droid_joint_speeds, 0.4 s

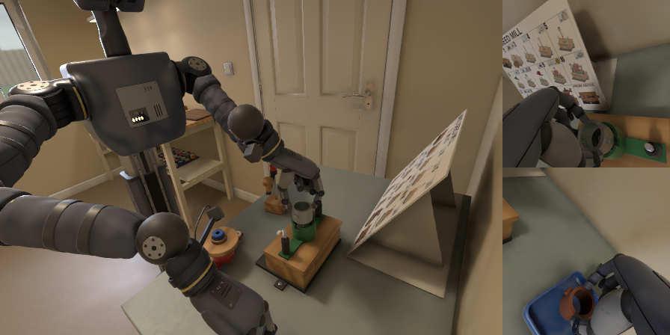R joints 72 33 -91 73 -122 43 -146, 674 -152 61, 0 0 -100, 94 33 0, 25, tips 15 20 124, 15 75 125, 6 45 63, -10 43 56, -22 42 51. L joints 47 3 -38 86 -6 -112 68, 612 94 157, 0 -1 -100, -75 -66 1, 26, tips 15 -18 125, 15 -73 125, 7 -45 63, -10 -42 56, -22 -42 51. Torso joints 743. Camera 884 -278 483, -68 59 -43, 70 70 -13

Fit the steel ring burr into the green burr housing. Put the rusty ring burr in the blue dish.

[-0.06, -0.03, -0.01, -0.07, -0.03, -0.06, 0.02, 0.90, 0.000, 0.000, 0.000, 0.000, 0.000, 0.000, 0.000, 0.000, 0.000, 0.000, 0.000, 0.000, 0.000, 0.000, 0.000, -0.06, -0.02, 0.01, -0.06, -0.05, 0.04, 0.11, 0.88, 0.000, 0.000, 0.000, 0.000, 0.000, 0.000, 0.000, 0.000, 0.000, 0.000, 0.000, 0.000, 0.000, 0.000, 0.000, 0.000]
